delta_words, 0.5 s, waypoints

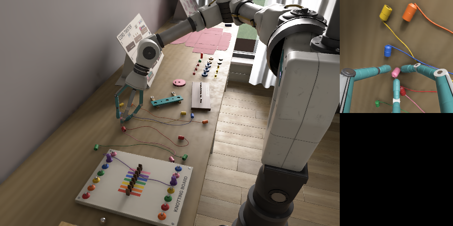R -188 628 819, -38 89 -25, 85 23 -48, 25, tips 0 -20 200, 15 8 198, -17 10 200. Base. Camera 645, 0 59 81, 100 -1 0

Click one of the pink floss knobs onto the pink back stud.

R left 5 up 3 near 2 tipaway 14 tipright 20 open 7t500500500i510506503m500500500 B500500500
